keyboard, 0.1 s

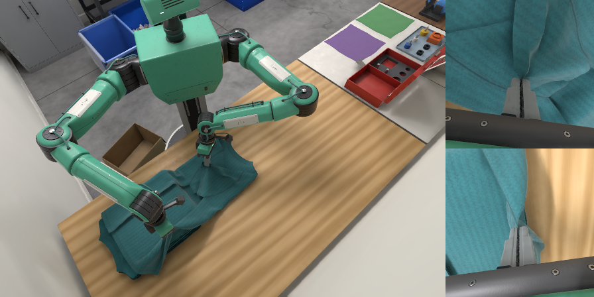R -257 933 231, 6 99 -9, 63 -11 -77, 1. L -136 1020 540, -9 94 -33, -24 -34 -91, 2. Base. Camera 1900, -6 86 51, 100 7 0

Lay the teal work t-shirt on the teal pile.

R> a5 f3 w7 k2 l1 x1 L> x2
